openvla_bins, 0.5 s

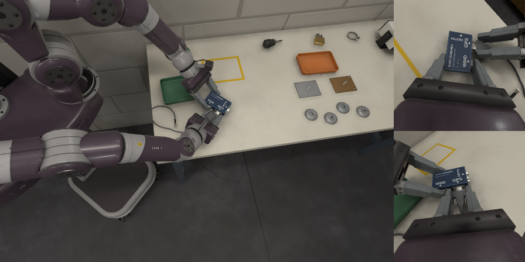R 63 -54 758, 49 -47 73, 81 55 -19, 32. L 52 -119 787, 55 66 51, -60 74 -30, 62. Camera 709, 2 -36 -93

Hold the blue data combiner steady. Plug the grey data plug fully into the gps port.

132 123 129 128 128 128 3 128 128 128 128 128 128 142
